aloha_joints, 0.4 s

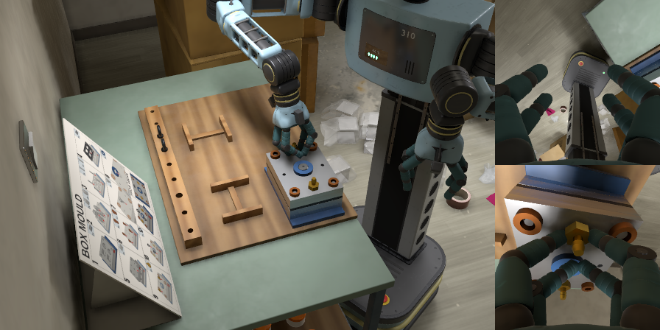R joints 97 47 -100 123 -87 67 93, 393 -71 111, 4 29 -96, -95 30 5, 18, tips 19 -17 130, 19 17 131, -19 7 127, -19 -6 127. L joints 109 66 -88 111 -75 105 -20, 420 279 247, -1 0 -100, 39 -92 0, 61, tips 19 39 131, 19 -39 131, -19 -38 131, -19 38 131. Torso joints 728. Base. Camera 1219 568 1037, -52 -51 -68, -68 73 -4
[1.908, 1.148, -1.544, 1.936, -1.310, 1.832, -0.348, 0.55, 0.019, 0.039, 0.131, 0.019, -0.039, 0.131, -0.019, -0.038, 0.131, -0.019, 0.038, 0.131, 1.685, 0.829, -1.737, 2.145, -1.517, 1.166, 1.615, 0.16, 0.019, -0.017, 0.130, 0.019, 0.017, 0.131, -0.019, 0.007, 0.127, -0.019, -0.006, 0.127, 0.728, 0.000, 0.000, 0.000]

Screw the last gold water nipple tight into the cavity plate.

[1.909, 1.147, -1.544, 1.934, -1.310, 1.833, -0.349, 0.55, 0.019, 0.039, 0.131, 0.019, -0.039, 0.131, -0.019, -0.038, 0.131, -0.019, 0.038, 0.131, 1.749, 0.766, -1.795, 2.259, -1.809, 1.270, 2.869, 0.03, 0.018, -0.008, 0.128, 0.019, 0.000, 0.125, -0.019, 0.005, 0.126, -0.019, -0.002, 0.126, 0.728, 0.000, 0.000, 0.000]
